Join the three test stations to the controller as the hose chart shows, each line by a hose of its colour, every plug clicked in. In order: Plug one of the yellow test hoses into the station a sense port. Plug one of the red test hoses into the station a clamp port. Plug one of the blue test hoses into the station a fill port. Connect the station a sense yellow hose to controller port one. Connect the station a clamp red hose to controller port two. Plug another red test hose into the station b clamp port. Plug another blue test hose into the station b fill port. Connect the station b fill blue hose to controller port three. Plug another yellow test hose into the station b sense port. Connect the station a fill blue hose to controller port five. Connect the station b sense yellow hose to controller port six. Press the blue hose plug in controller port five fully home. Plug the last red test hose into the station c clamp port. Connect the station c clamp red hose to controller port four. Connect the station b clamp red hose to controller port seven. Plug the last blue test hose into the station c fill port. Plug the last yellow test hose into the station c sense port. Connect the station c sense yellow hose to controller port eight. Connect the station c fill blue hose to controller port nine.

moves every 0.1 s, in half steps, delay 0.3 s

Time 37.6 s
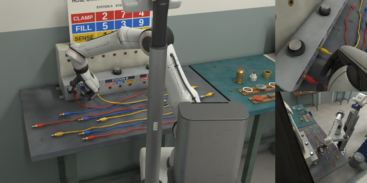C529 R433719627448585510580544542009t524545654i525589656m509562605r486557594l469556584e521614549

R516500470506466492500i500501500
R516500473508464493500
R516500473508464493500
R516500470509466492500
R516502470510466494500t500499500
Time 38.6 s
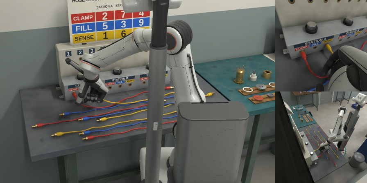C529 R441721611461592493539524589010t524544654i525590657m509562605r486557594l469556584e535607538

R518502471510464499500
R518502471510464499500
R519500470511464501500t500499500i499501500
R519500470511466501500
R518502469510466502500
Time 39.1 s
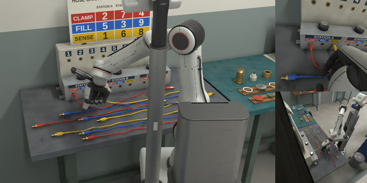C529 R445722603466593489507514599010t524544654i525590657m509562605r486557594l469556584e544604532

R516502470510466505500
R518502471510466505500
R514502477508472503500
R511500485505480503500
R506500492
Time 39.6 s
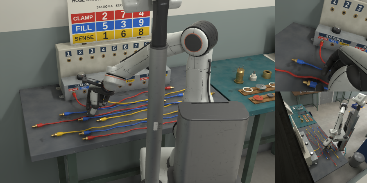C529 R450722594468594488474503597012t524543654i525591657m509562605r486557594l469556584e554603527

R503500497
hold
hold
R491508505500498500500t500502500i500498500
R481520511t500503500i500497499m500500499r500500499
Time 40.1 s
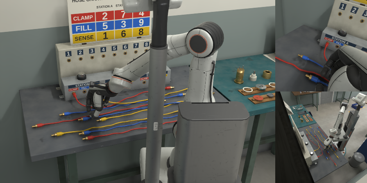C529 R451723592468594488463499593012t524543654i525591657m509562605r486557594l469556584e558603524

R478528514t500502500i500498500m500499500
R484526512500498500500t501502499i501497499
R492524507t501507497i501493497m500500496r500500496l501500497
R500518503t500503500i500496500m500501500r500500501l501500500
R503512500t500500501i500498500m500501501r500500501
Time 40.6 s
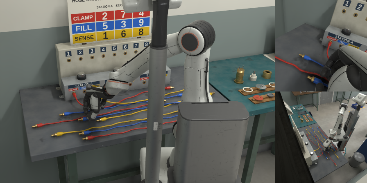C529 R447728594469594487461500592008t524546654i525589656m509561605r486557593l469556584e552603528

R502506499t500504499i501494498m500500499r500500498l500500498
R505506493t500498501i500501501m500500502r500500501l500500501
R506504489t500503499i500496499m500500499r500500499l500500499
R505506490m500500495r500500496l501501496
R503510495m500500495r500500496l501501496
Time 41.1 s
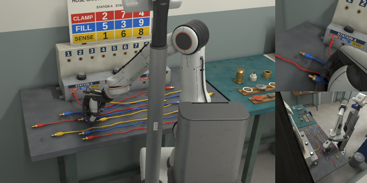C529 R447732594469594487461500592000t525551653i526582654m509562603r486557591l470556582e547604531

Ri500497500m500500495r499500496l501501496
Rt500503499i501496499m500500496r499500496l500501497
R503508495497500500500t501509497i502491497m500500496l500501497
Rt502515494i503485493m500500496r500501496l500501497
Rm500501496r500501497l500501497
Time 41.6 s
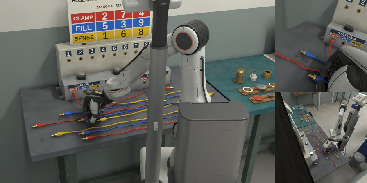C529 R447733593468594487461499592000t525551653i526583655m509562598r486557588l470557579e547604531

Rt501514494m500501496r500501497l500501497
Rm500501497r500501497
Ri502485493m500501498r500502498l500501498
hold
Rm500501499r499502499
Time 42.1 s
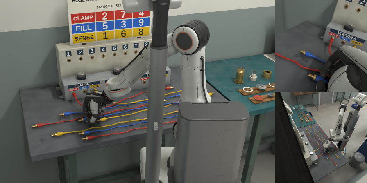C529 R447733593468594487461500592000t525553652i527582654m509563591r486558582l469559574e548604531

R503506497
R503496497
R505484496
R509476489
R517472480500498500500
R528482465500496500500
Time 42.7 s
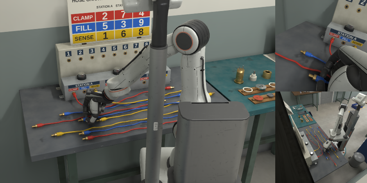C529 R447732593468594487461500592000t525552653i526582655m509564589r485560580l469560572e548604531

R536494456500494500500
R529508464
R519518476499496498500
R509526489
R505524496t501511495i502488495
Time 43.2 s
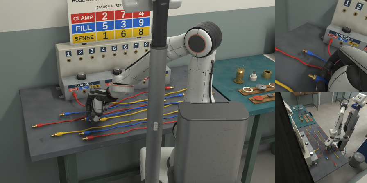C529 R453727586468594486459499591000t525552653i526582655m509564589r485560580l469560572e558603524

R502516499t501504498i501496498
Rt500499500i500501500
Rt500499500
Rt500498500i500501499
Rt500497500i500501499
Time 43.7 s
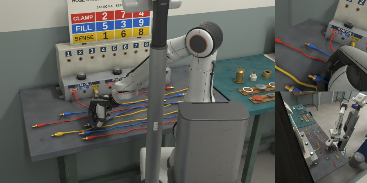C529 R455732583469594485457500591000t524552653i526582656m509564589r485560580l469560572e557603525

Rt500496501i500502499
Rt500496502
Rt500495502
hold
Rt500494502m500500501r500500501l500500501
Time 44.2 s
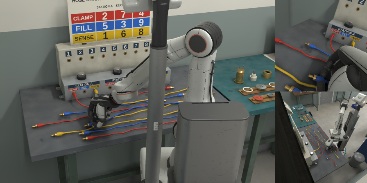C529 R455732583469594485457500591002t525551652i526585655m509564589r485560580l469560572e557603525

Rt500493503i500500501m500499507r500498506l500500504
Rt499492504i499501501m500497510r500498505l501497507
Rt499492504i499501501m500498511r501496506l502496508
Rt499492505m500500503r500499507l501498506
Rm500500503r500500506l500500502
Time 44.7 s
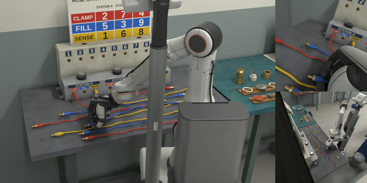C529 R455732583469594485458501591005t525549652i526586655m509564591r486560582l468560574e557603525

Rt499492505m500500503r500501505l500500503
Rm500499504
Rm500500503
Rt499491504m499501502l501500501
hold
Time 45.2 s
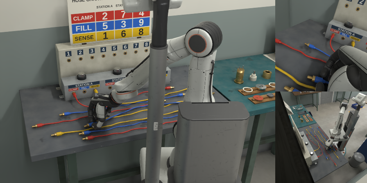C529 R455732583469594485458501591006t525547654i525587656m509561602r486557592l469556582e557603525

R503496497t498491505m500501501
R502486496
R503478495t498491504
R497468500t499492502i500501500
R486458512501502502500t500501499
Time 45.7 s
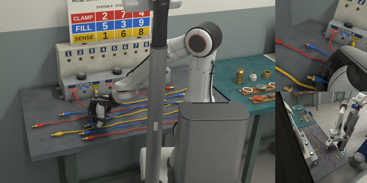C529 R455732584469594485458501591007t525547654i525588656m509562605r486557593l470556585e557603525

R469462522501504502500t501505497i500501500
R445478537500508500500t501506497
R424492553500512500500t501503498i500501500
R417498560500512500500
R422496557501512502500i499502500
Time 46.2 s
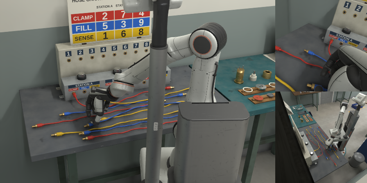C529 R451724585468594486459500591014t524540657i525589656m509562605r486557593l470556585e560603523

R442494546501510502500t500499500
R463492530501508502500i500501500
R483492514
R497494505
hold
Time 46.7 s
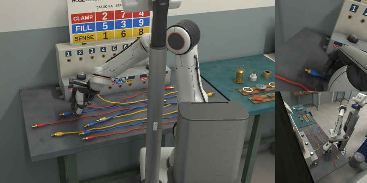C529 R431724599468594488468501595012t524543655i525591656m509562605r486557593l470556585e540605535

hold
hold
R490508506501494502500t500502500i500499500
R479518513501490502500t500503499i500498499
R478526514500490500500t501508497i501493497m500500497r500500497l500500497
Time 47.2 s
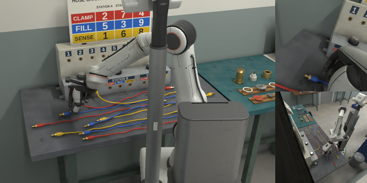C529 R429723601467594490470500595012t524543655i525591656m509562605r486557593l470556585e538606536

R482526513500492500500t500499500i499500500m499500500r500500501l500499500
R492522507t500504499i500496499m500500499r500500499l500500499
R500518503501498502500t500498502i500500502m500500502r500500502l500500502
R503512500t500502501i500497501
R501510502t500503499i500496499m499500500r500500499l501500500
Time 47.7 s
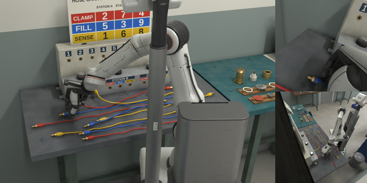C529 R424728604469594487463500593005t525548653i525587655m509562603r486557592l470556583e532608540

R500510500t500501500i500498500m500500501r499500500l501500500
R502510499t500503499i500496499m500500499r500500499l501500499
Rt500506498i501493497m500500496r500500496l500500496
Rt501511496i502489495l501500496
Rt502515494i503486493m500500495r500500496l501501496
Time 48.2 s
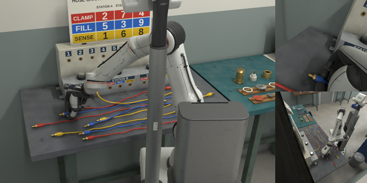C529 R423733604468594488462499593002t525550653i525584656m509562604r486557593l470556584e529609542

Rt502515494i503486493m500500496r500500496l501501496
R501504502m500500496r500501496
Ri502486493m500500496r500501496l500501497
Rt501515494m500500496r500501496l500501497
Rm500500496r499501496l500501497
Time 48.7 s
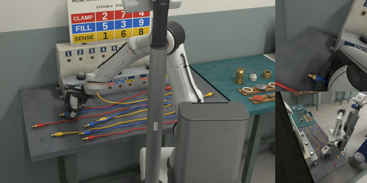C529 R424733604468594488462499593000t525552652i527582655m509562598r486557588l470557579e529609542

R501502502m500500496r499501497l500501497
R501496502
R501486502m500502498r500502498l500501498
R501472502
R507454502500504500500t502512496i502488495m500502498l500501499
